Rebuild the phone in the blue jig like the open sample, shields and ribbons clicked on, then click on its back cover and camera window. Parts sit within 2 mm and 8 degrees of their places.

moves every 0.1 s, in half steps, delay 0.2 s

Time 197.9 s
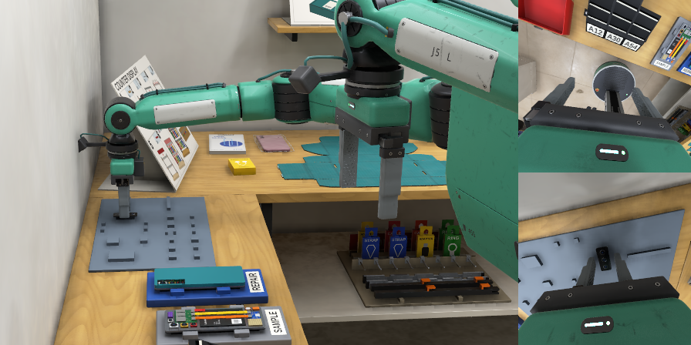C517 R437657696500600500491500600036e530592699 L539580495500600500473500596110e598543424

hold
hold
hold
R502496498500500500482
hold
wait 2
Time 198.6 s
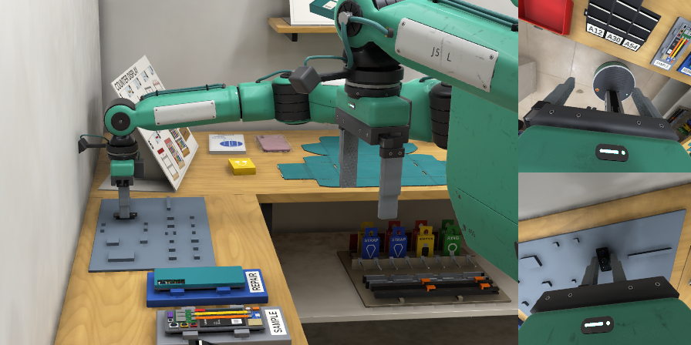C517 R437657696500600500491500600021e530592699 L539580495500600500473500596110e597543424

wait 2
R502482498
R503466495
R511452478
R518450455
R526464428
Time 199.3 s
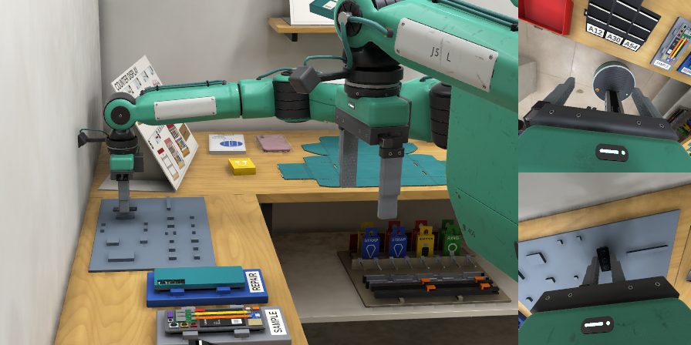C517 R438652694500600500491500600021e531590700 L539580495500600500473500596110e597543424

R535484409e508492508
R537496400e503492503
R537498398
R537498398
R537498400
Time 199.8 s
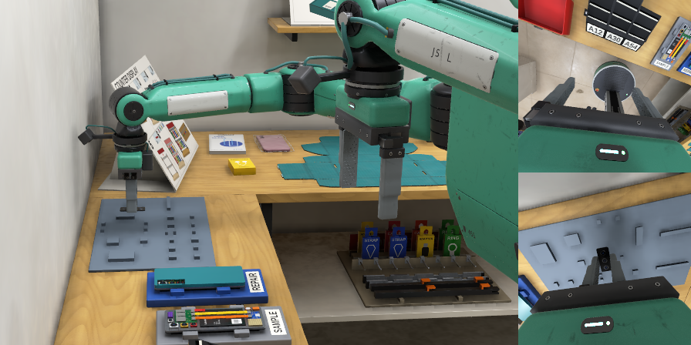C517 R445647670500600501491499600021e533588703 L539580495500600500473500596110e597543425

R537498400
R535498397
R535498397e477498476
R537498400
R537496400500498500500
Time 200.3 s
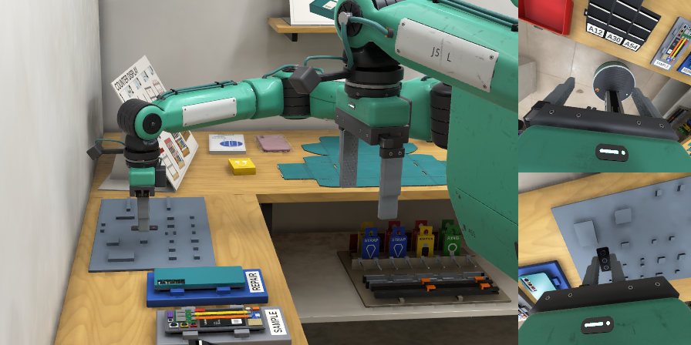C517 R455647643500600501491499600021e529589699 L539580495500600500473500596110e597543425

R537498402
R535498399
R535498399e463502453
R537498402e464498451
R535498407
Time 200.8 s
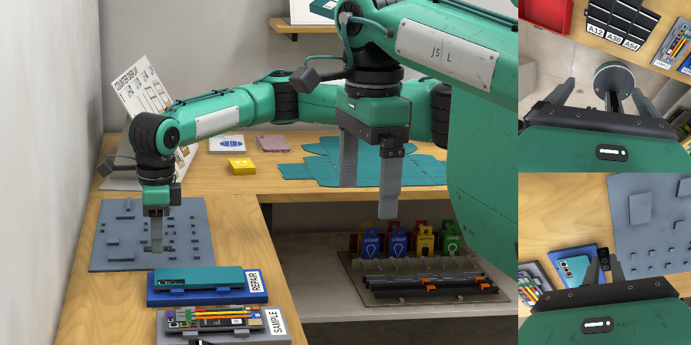C517 R463647616500600501491499600021e520590689 L539580495500600500473500596110e597543425

R528506422
R521512441
R513516470
R504516491498500502500
hold
